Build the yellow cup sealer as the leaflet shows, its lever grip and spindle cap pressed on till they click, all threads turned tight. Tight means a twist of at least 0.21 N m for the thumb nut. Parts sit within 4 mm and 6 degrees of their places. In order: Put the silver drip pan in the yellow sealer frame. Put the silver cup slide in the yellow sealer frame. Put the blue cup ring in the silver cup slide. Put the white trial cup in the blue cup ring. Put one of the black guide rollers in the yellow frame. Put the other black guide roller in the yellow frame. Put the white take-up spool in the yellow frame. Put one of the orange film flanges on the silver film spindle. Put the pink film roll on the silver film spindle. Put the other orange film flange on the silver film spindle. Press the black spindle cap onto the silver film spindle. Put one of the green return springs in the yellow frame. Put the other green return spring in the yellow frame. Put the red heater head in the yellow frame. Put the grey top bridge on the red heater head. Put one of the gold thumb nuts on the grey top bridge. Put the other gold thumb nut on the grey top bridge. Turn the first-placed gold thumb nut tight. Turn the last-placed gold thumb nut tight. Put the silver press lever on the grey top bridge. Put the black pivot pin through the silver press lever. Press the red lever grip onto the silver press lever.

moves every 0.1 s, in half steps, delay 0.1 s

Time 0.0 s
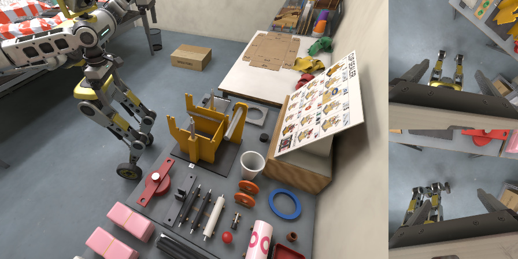C548 R415607390500600500487500401110e349557361 L444580480500600500488500401110e436537551

hold
B499500495
B496500482
B493500465
R496500498 B490500450
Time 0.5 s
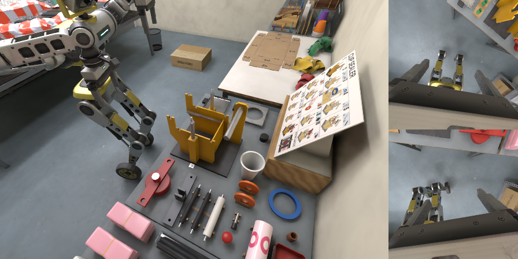C548 R409607388500600500482500402110e342557362 L443580476500600500483500402110e438537547

L498500498 B488501439
B487501433
B487501433
L500500498 B488501439
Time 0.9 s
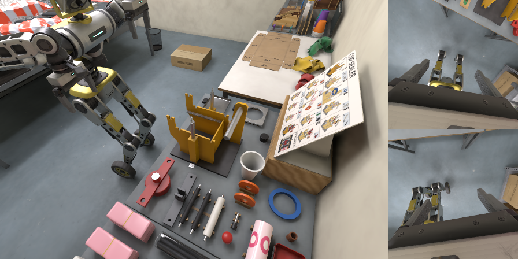C548 R384607381500600500464500407110e313557369 L434580461500600500464500407110e443537532

B490501449
L502500502 B493500463
B496500481
R502500500 B504500494
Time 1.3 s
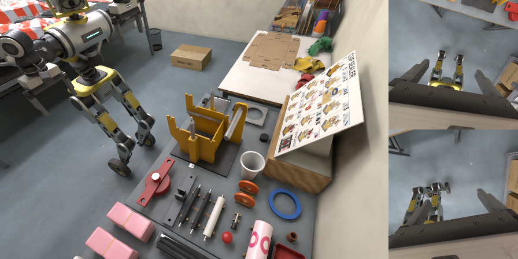C548 R368607380500600500453500412110e296557376 L427580453500600500454500411110e445537522

R504500500 L502500502 B518500498
B535500496
B546500494
B550499493
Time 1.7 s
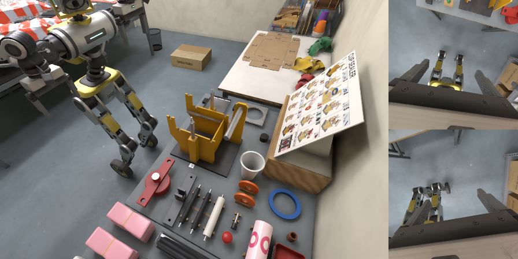C548 R379607374500600500452500412110e307557370 L438580447500600500453500412110e456537516

B545499494
B533500495
B516500497
hold
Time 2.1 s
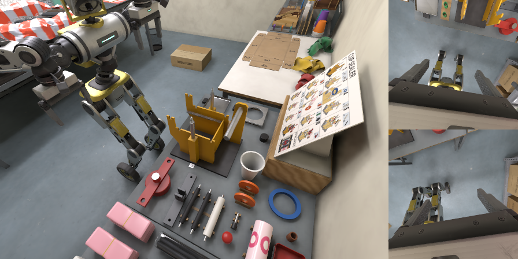C548 R390607366500600500451500413110e318557364 L451580438499600500451500413110e469537507

hold
hold
hold
hold
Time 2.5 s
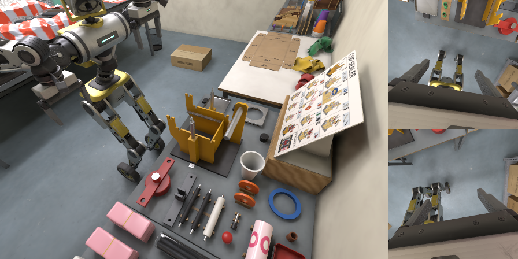C548 R389607367500600500451500413110e317557364 L450580439500600500451500413110e469537507

hold
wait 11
R502500502
R506502506504504498500
R514502511512508492500
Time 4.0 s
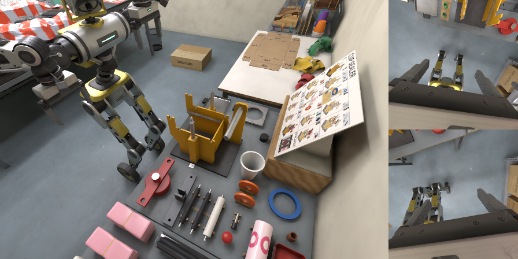C548 R390607367500600500451500413110e318557364 L450580439500600500451500413110e469537507

R525502519517512487500
R535502529525518483500e500516494
R546500536533526481500e502518492
R556492542541532476500e500526490
